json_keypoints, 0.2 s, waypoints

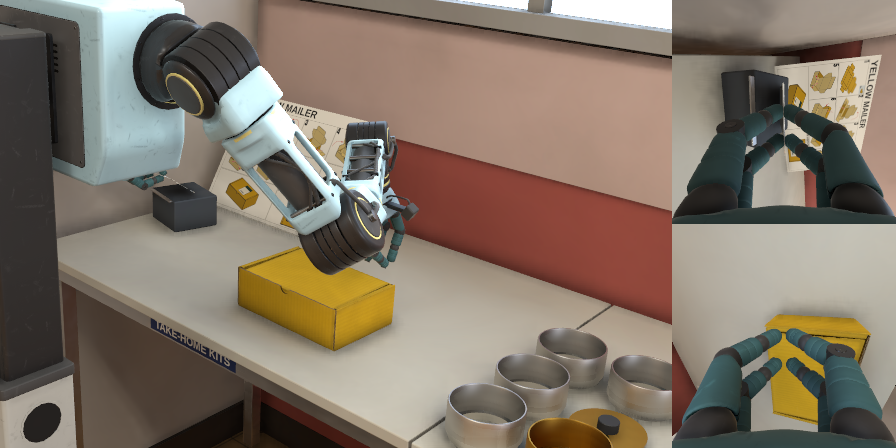R 517 -176 934, 24 0 -97, -97 2 -24, 3, tips 18 -10 131, 19 10 131, -19 10 131, -19 -10 131. L 553 504 914, 89 5 -46, 46 -10 88, 0, tips 19 6 131, 19 -7 131, -19 -6 131, -19 8 131. Base. Camera -642 -1048 1520, 72 60 -35, 66 -75 6
{"right": {"points": [488.3, -175.3, 1050.7, 528.6, -175.8, 937.1, 506.0, -175.4, 931.5], "thumb": [18.3, -9.7, 130.6], "index": [18.6, 9.8, 131.1], "middle": [-18.6, 10.1, 131.1], "ring": [-18.6, -10.1, 131.3]}, "left": {"points": [447.0, 498.0, 969.7, 558.0, 502.9, 923.2, 548.7, 505.0, 905.6], "thumb": [18.8, 5.8, 130.8], "index": [18.6, -7.3, 131.2], "middle": [-18.6, -5.8, 130.7], "ring": [-18.6, 7.9, 130.5]}, "base": [0.0, 0.0, 0.000]}

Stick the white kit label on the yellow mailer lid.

{"right": {"points": [487.9, -175.8, 1050.8, 528.5, -176.2, 937.3, 505.4, -175.8, 931.5], "thumb": [18.3, -9.7, 130.4], "index": [18.6, 10.2, 131.2], "middle": [-18.6, 9.9, 131.1], "ring": [-18.6, -9.6, 130.9]}, "left": {"points": [440.6, 465.5, 1017.3, 550.7, 470.8, 968.9, 541.1, 472.9, 951.5], "thumb": [18.9, 2.3, 129.4], "index": [18.6, -2.4, 129.5], "middle": [-18.6, -2.9, 129.3], "ring": [-18.6, 5.3, 129.4]}, "base": [0.0, -0.1, 0.000]}
